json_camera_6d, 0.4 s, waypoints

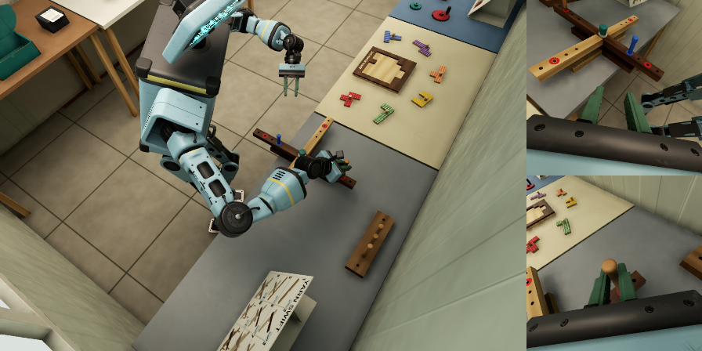R 309 -36 1272, 77 -4 64, 43 77 -47, 14. L 119 -355 1474, -5 100 6, -100 -5 7, 34. Base. Camera 1240, -4 -50 -86
{"right": {"position": [0.309, -0.036, 1.272], "rotation": [0.471, -0.636, -0.611, 0.432, 0.771, -0.469], "gripper": 0.014}, "left": {"position": [0.119, -0.355, 1.474], "rotation": [-0.077, 0.056, -0.995, -0.996, -0.051, 0.074], "gripper": 0.034}, "base": [0.000, 0.000, 0.000]}

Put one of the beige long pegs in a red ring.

{"right": {"position": [0.309, -0.032, 1.279], "rotation": [0.471, -0.635, -0.612, 0.431, 0.771, -0.468], "gripper": 0.012}, "left": {"position": [0.119, -0.355, 1.474], "rotation": [-0.078, 0.056, -0.995, -0.996, -0.050, 0.075], "gripper": 0.034}, "base": [0.000, 0.000, 0.000]}
